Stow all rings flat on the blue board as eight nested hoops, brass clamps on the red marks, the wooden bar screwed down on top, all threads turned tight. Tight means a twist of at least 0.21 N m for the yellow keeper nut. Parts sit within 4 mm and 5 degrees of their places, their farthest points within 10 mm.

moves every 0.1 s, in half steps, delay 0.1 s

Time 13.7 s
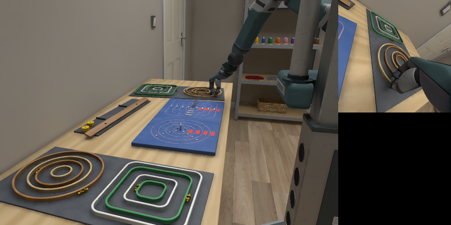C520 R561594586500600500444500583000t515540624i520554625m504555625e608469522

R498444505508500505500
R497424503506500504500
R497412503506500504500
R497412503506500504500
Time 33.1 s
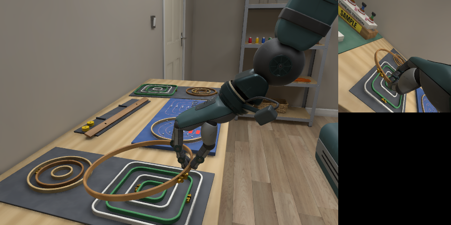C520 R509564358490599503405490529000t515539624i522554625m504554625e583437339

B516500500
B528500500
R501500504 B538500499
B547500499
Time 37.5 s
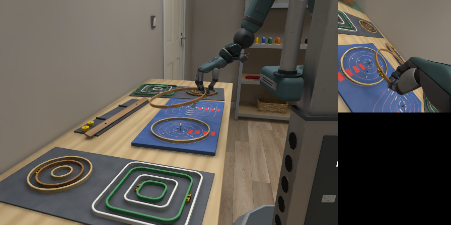C520 R534564491490599500401490502000t515539624i522554625m504554625e611437494

R508498409500476500500
R510500410498478501500
R509500430498482501500
R508500454498488501500
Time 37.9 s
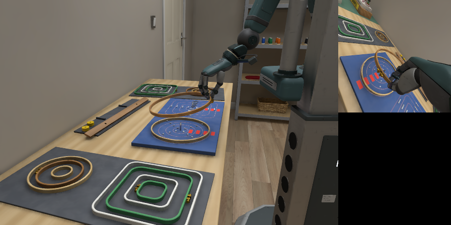C520 R536564473490600499402490485000t515539624i522554625m504554625e612437489

R506498476
hold
hold
hold
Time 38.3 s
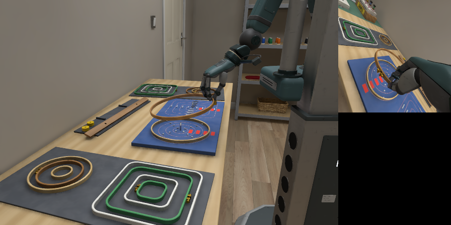C520 R537564469490599498402490482000t515539624i522554625m504554625e612437487

hold
R498512501
R494528502
R491548505500502500500
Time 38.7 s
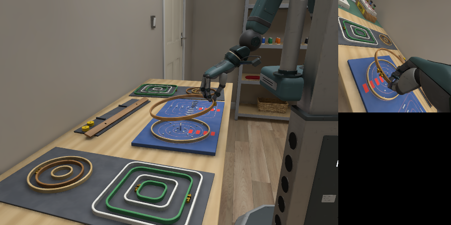C520 R537565469490599498402490482000t515539624i522554625m504554625e611438487

R490560508498504501500
R494556507
R499546503
R503538501501500497500
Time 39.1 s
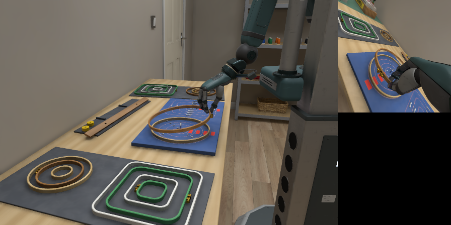C520 R535577470490599497402490484000t515539624i522554625m504554625e598444485

R503536501502500493500
R503532501502500493500
R504526500500500496500
R504522499500500496500
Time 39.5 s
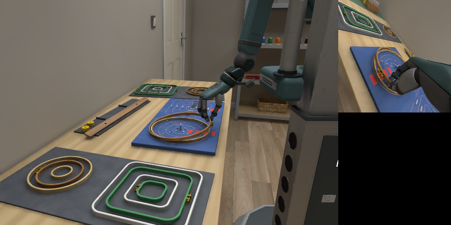C520 R536584470494600498402494484000t515539624i522554625m504554625e591449484

R504520499500500496500
R502518499500500496500
R502514499500500496500t500509497i499494498m501494497
R502508499t500503499i500498499m500498499
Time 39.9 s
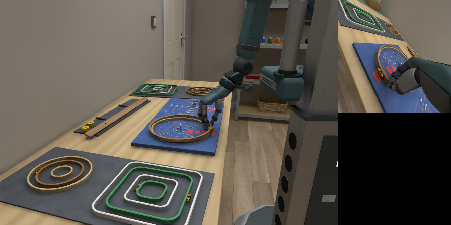C520 R536589470498600499401497484000t515538624i522554625m504553625e588452483

Rt500499500i500501500m500501500
Rt500497500i500504500m499504500
Rt500496500i500505500m500505501
hold
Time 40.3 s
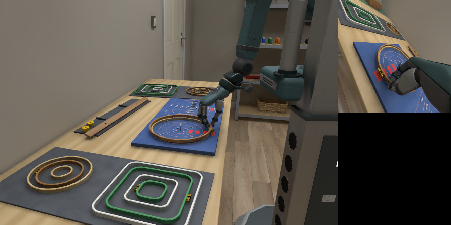C520 R537589470498600499401498483005t515536624i522556625m504555624e587452483

Rt500499500i500503500m500504500
Rm500503500
R500498500t500499500
R500492500
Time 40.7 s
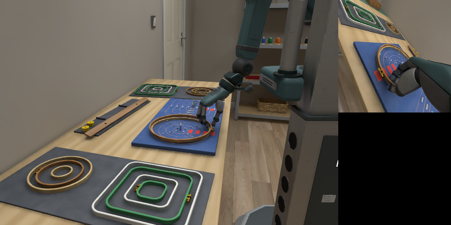C520 R537590470498600499401498484011t515534624i522560625m504560625e587452483

R500486500i499501500
R500484500
R500484500
R500490500
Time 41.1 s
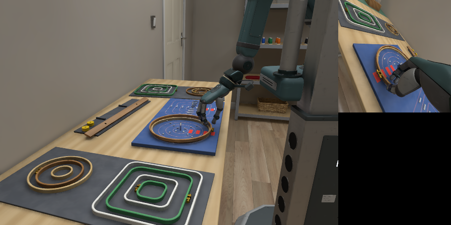C520 R536587470498600499401498484013t515533624i521561625m504560625e589451484

hold
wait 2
Rt499492502i501511502m500505501
Rt498470502i501535499m500524501
Rt498450494i501553490m500548495
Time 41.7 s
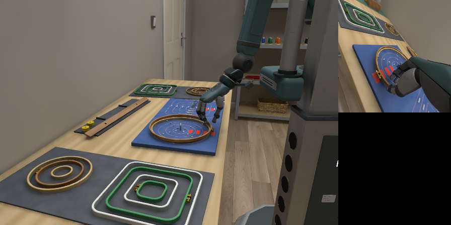C520 R536586470498600499401498484022t515528625i521568626m504564626e590450484

Rt500444483i500553482m500558485
Rt499460482i499534484m500541485
Rt500479487i499517489
Rt502492493m500510493
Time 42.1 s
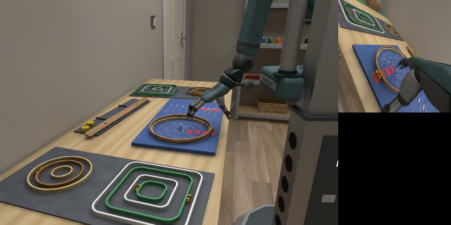C520 R536586470498600499401498484096t514469612i521626610m504623613e590450484

Rt502497496
R499498503
R490498506t500499499
R475500512500504500500
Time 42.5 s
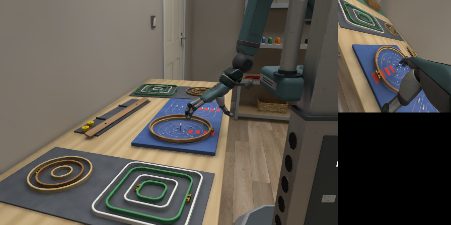C520 R536586471498600499401498484096t515464606i521629607m504630608e590450484

R448502522500508500500
R428502534502510499500
R415500546502512499500
R413500551502512499500
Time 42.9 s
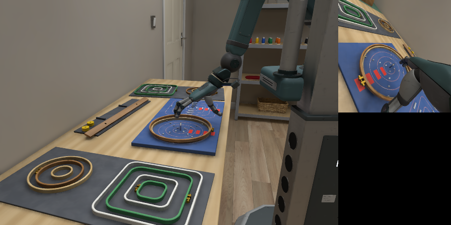C520 R524586476499600499401499489096t515464606i521629607m504630608e587452486

R424502549502510499500
R441506542500508500500
R464518529501506502500
R484530515
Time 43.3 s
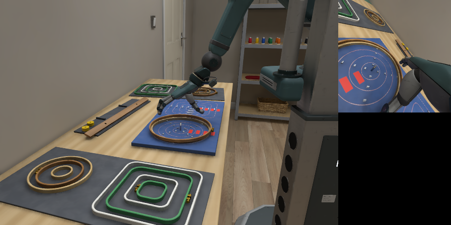C520 R509587485500600500400500497096t515464606i521629607m504630608e581457491

R496532506
R499528503
R501524502
R501520502
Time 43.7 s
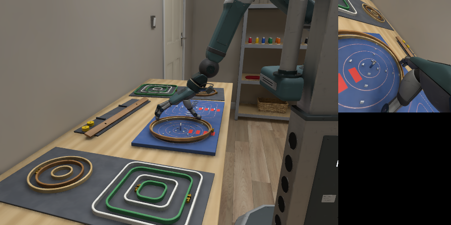C520 R508594486499600500400499497096t515463606i521630607m504630608e577462491

R503514501
hold
hold
R503500501t499501501i501499502
R502486499
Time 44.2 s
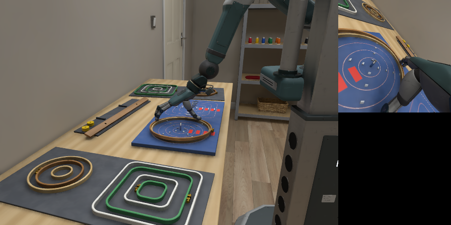C520 R507594486499600500400499497096t516463605i521631606m504630608e576463491

R502462499t499501501
R502440499
R504434500i500500499
R510444505499502498500t500504504i499492506m500494505
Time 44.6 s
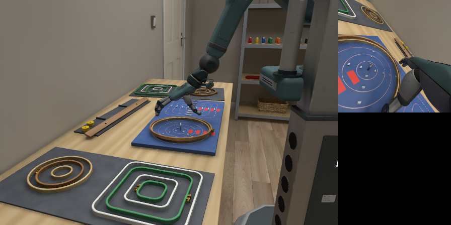C520 R508587486499600500400499497096t515464606i522630608m504630608e580458492

R528464511t500512510i499487510m500488510
R548478518499504498500i500488510m500488510
R568486527499506498500t500510507i500487509m500488509
R583490532500508496500t500506504i500487508m500488508
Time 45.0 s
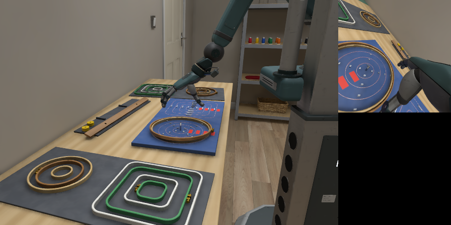C520 R513578488500600500400500499096t515473615i521619616m504621617e588451493

R587492531500508496500t500504502i500486507m500487506
R580492525500506496500t500504502i500485504m500487504
R558494518500506496500t500505503i500487502m500488502
R535496512t500508504i500488500m500487500
